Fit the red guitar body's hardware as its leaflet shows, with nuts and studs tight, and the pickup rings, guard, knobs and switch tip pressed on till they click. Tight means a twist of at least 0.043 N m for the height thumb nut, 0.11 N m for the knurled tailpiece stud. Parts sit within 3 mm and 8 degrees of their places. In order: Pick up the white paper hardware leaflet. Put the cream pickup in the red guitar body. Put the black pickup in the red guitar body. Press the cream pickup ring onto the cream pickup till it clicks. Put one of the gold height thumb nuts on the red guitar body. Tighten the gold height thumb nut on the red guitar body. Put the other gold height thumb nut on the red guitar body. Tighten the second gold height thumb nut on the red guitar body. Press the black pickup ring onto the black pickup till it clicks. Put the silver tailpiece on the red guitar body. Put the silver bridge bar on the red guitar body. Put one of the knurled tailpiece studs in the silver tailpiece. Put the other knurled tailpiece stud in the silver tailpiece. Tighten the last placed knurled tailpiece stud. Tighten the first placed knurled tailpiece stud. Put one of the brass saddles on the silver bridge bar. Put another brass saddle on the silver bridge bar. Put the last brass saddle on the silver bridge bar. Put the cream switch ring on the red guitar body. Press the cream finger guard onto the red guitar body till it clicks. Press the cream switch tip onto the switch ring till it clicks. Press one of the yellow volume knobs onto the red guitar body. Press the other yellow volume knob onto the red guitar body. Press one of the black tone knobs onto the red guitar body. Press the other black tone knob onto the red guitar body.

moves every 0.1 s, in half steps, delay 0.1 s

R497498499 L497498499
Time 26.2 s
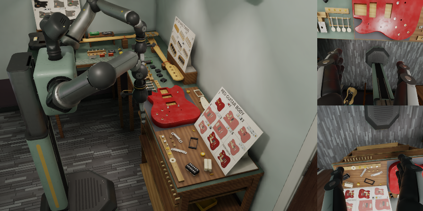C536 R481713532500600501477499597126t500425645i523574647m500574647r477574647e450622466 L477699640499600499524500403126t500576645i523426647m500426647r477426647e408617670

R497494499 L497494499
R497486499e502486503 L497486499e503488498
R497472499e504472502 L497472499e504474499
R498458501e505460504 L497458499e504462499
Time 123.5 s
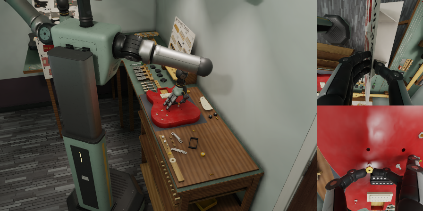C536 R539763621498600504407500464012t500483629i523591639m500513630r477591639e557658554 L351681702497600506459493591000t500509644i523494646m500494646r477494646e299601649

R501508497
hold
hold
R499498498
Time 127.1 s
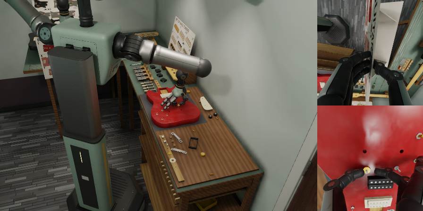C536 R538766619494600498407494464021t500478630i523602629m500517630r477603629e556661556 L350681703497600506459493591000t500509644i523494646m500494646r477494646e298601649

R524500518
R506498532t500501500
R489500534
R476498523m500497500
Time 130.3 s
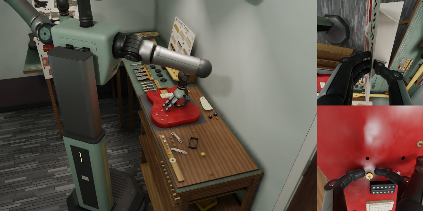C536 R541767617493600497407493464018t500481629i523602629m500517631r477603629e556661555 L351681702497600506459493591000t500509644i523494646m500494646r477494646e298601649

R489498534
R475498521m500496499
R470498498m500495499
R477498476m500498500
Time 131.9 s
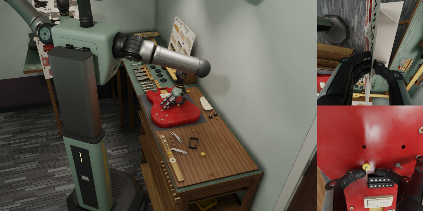C536 R536767622494600498407493464018t500481629i523602629m500516631r477603629e556663559 L351681703497600506459493591000t500509644i523494646m500494646r477494646e299601649

R525504465t500503499
R515504490t500504499
R499500517
R493498522t500501500
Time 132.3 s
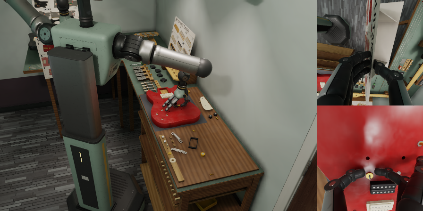C536 R540767617493600498407493464019t500481629i523602629m500517631r477603629e556660555 L351681702497600506459493591000t500509644i523494646m500494646r477494646e298601649

hold
hold
hold
hold
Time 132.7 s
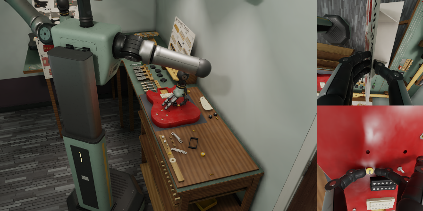C536 R539767620493600497407493465018t500482629i523602629m500517631r477603629e556662557 L351681703497600506459493591000t500509644i523494646m500494646r477494646e299601649

R499500498
R501500494
R507500481
R512498478
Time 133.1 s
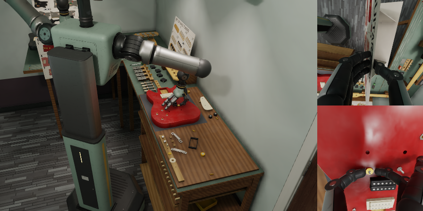C536 R539767620493600497407493464018t500482629i523602629m500517631r477603629e556662557 L351681702497600506459493591000t500509644i523494646m500494646r477494646e299601649

R516498499
R511500521
R495500532
R481498529m500498500
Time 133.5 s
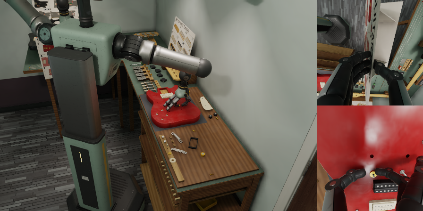C536 R542767619493600497407493464020t500482629i523602629m500519631r477603629e556661557 L350681702497600506459493591000t500509644i523494646m500494646r477494646e299601649

R473500510m500495499
R471498488
R485496469m500499500
R502496463
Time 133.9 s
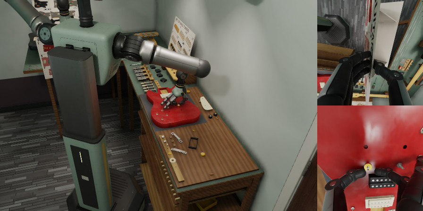C536 R537767622493600497407493464017t500482629i523602629m500516630r477603629e556663559 L351681703497600506459493591000t500509644i523494646m500494646r477494646e299601649

R518502462
R525506476
R526504507
R516500528
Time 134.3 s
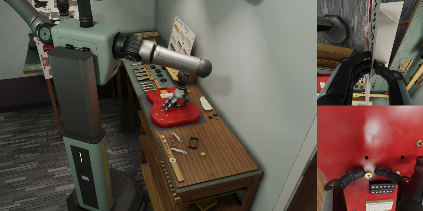C536 R539766617494600497407493464019t500480630i523602629m500516631r477603629e556660555 L350681702497600506459493591000t500509644i523494646m500494646r477494646e298601649

R496500534
R480498532
R472498511
R472498487m500497499
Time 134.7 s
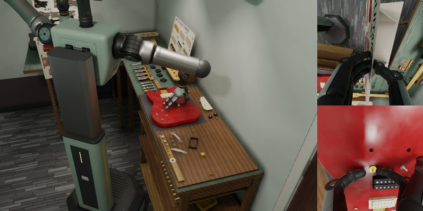C536 R540767623493600497407493464020t500482629i523602629m500519631r477603629e556663559 L350681702497600506459493591000t500509644i523494646m500494646r477494646e299601649

R485496467
R502496463
R519502464m500501500
R524504477
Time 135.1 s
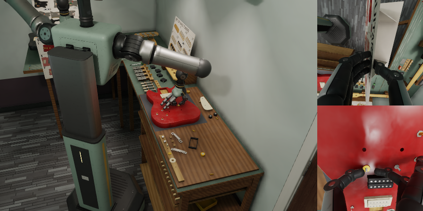C536 R537766621494600498407494464020t500479630i523602629m500516631r477603629e556662556 L351681703497600506459493591000t500509644i523494646m500494646r477494646e298601649

R526502507t500503499
R516502528
R496500534
R481498529m500497500
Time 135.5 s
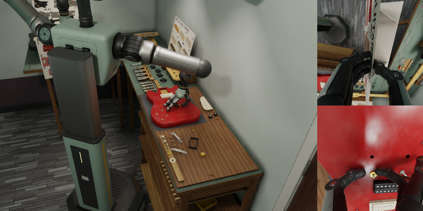C536 R542767619493600497407493464020t500482629i523602629m500519631r477603629e556662557 L351681702497600506459493591000t500509644i523494646m500494646r477494646e299601649

R473498510
R471498488m500496499
R484496468m500499500
R502496463
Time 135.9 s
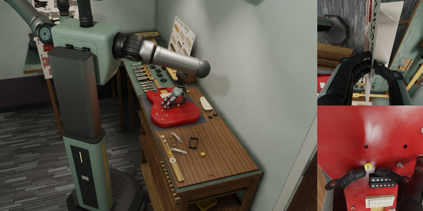C536 R537767623493600497407493464018t500482629i523602629m500517631r477603629e556664559 L351681703497600506459493591000t500509644i523494646m500494646r477494646e299601649

R518502462t500502499
R525504476
R525504505t500503499
R515500526
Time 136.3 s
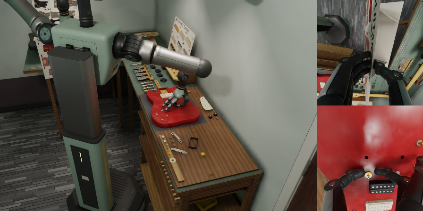C536 R540767617493600497407493464018t500481629i523602629m500516631r477603629e556661555 L351681702497600506459493591000t500509644i523494646m500494646r477494646e298601649

R496500534
R482498531e498510530
R473498513m500496499
R472498487m500497499
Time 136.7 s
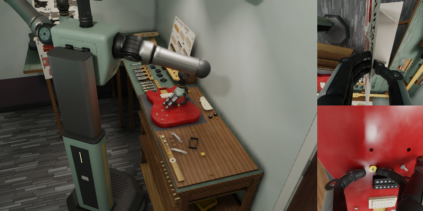C536 R540767623493600497407493464020t500482629i523602629m500519631r477603629e556663559 L350681702497600506459493591000t500509644i523494646m500494646r477494646e299601649

R484498468m500499499
R502496463
R518500462
R525504476
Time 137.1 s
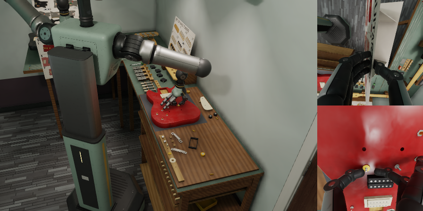C536 R537766621494600498407494464020t500479630i523602629m500516630r477603629e556661557 L350681703497600506459493591000t500509644i523494646m500494646r477494646e298601649

R526504507
R516500525
R496500534
R482498531m500498500
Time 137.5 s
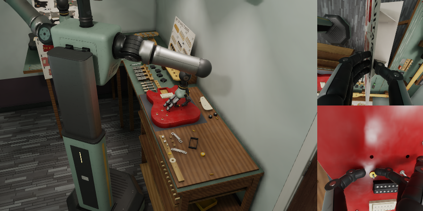C536 R542767619493600497407493464019t500481629i523602629m500518631r477603629e556661557 L351681702497600506459493591000t500509644i523494646m500494646r477494646e299601649

R471496514
R472498487m500497500
R484498468m500499500
R502496463
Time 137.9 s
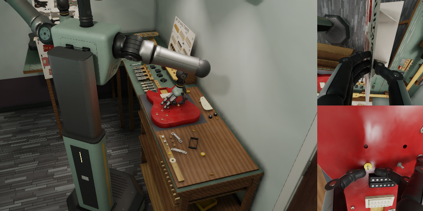C536 R537767622493600497407493464017t500482629i523602629m500517631r477603629e556663559 L351681703497600506459493591000t500509644i523494646m500494646r477494646e299601649

R518500462
R524504477
R525504505
R516500528
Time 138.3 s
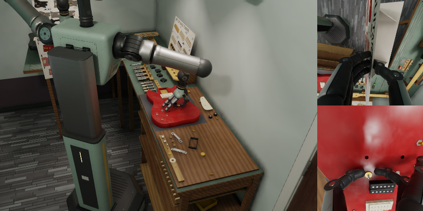C536 R540767617493600497407493464018t500481629i523602629m500516631r477603629e556660555 L351681702497600506459493591000t500509644i523494646m500494646r477494646e298601649

R496500534
R482498531502500499500
R473498510
R473496489m500497499
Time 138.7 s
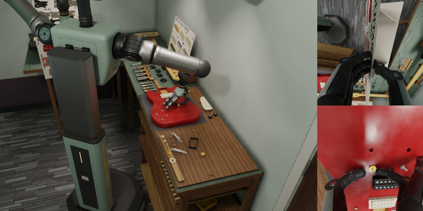C536 R540767623493600497407493464020t500482629i523602629m500519631r477603629e556663559 L350681702497600506459493591000t500509644i523494646m500494646r477494646e299601649

R484496468m500499500
R501498461
R518502462
R522504479
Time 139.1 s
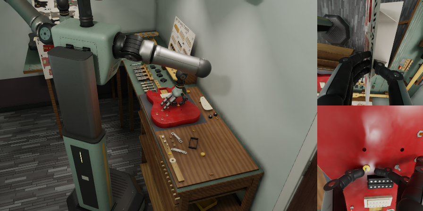C536 R538766620494600498407494464021t500478630i523602629m500516631r477603629e556661556 L350681703497600506459493591000t500509644i523494646m500494646r477494646e298601649

R523502506
R513500527
R493500533
R484498530m500498499
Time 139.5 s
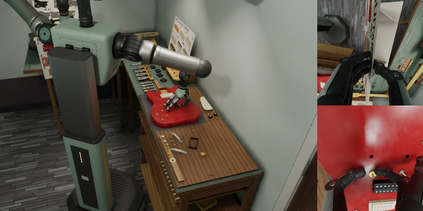C536 R541767619493600497407493464020t500481629i523602629m500518631r477603629e556662557 L351681702497600506459493591000t500509644i523494646m500494646r477494646e299601649

R476498511
R476498489
R488496470
R505496463
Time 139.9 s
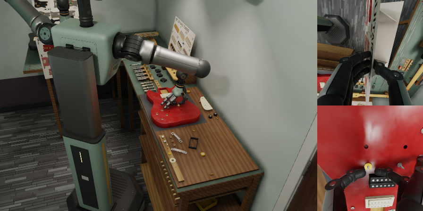C536 R537767622493600497407493464018t500482629i523602629m500517630r477603629e556664559 L351681703497600506459493591000t500509644i523494646m500494646r477494646e299601649

R518500462
R520502472
R507502503
R495500522500486500500
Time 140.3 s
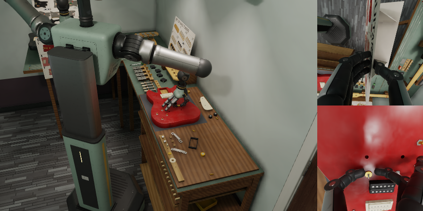C536 R540766617494600497407493464019t500481629i523602629m500517630r477603629e556661555 L350681702497600506459493591000t500509644i523494646m500494646r477494646e298601649

R495498518497448502500
R500498507493416504500
R500498500492406505500
R498498497492404505500e500500543
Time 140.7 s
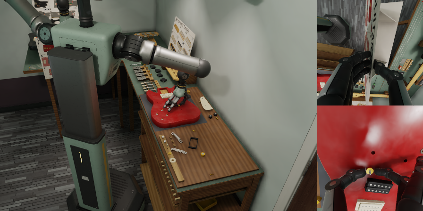C536 R539767620493600493425490435018t500482629i523602629m500517630r477603629e556664560 L351681703497600506459493591000t500509644i523494646m500494646r477494646e299601649

R498498497493404504500e502488547
R501498497495418503500e503482541
R501498497497456502500
hold
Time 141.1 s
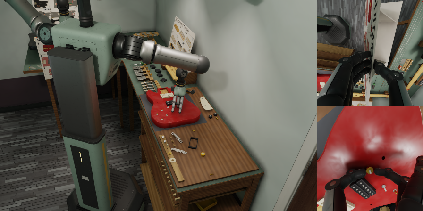C536 R539766620498599484483484403018t500482629i523602629m500517630r477603629e556662569 L351681702497600506459493591000t500509644i523494646m500494646r477494646e298601649

hold
hold
hold
hold
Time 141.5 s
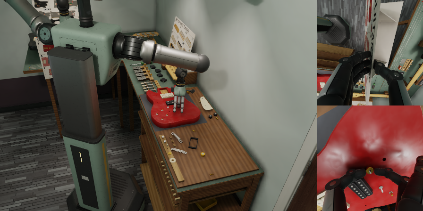C536 R539766620498599484488483402018t500482629i523602629m500517630r477603629e556661569 L351681702497600506459493591000t500509644i523494646m500494646r477494646e298601649

hold
hold
R499500496t500502500m500498500
Rt500504500m500495500
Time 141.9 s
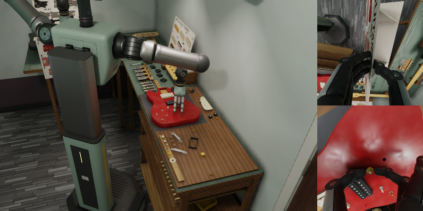C536 R539766620498599484488483402018t500482629i523602629m500517630r477603629e556661569 L350681702497600506459493591000t500509644i523494646m500494646r477494646e298601649

Rt500504500
R499498498t500499500m500495500
Rm500495500
Rt500502498i500499501m500497498r500499501
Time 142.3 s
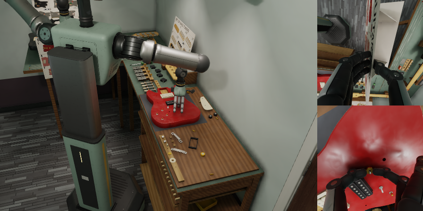C536 R539766620498599484488483402012t500483629i523602629m500513631r477603629e556661569 L350681702497600506459493591000t500509644i523494646m500494646r477494646e298601649

Rt500505497i500495504m500494496r500495505
Rt500508496i500494505m500491494r500494505
Rt500507497i500494505r500494505
Rt500507497i500494505m500490494r500494505
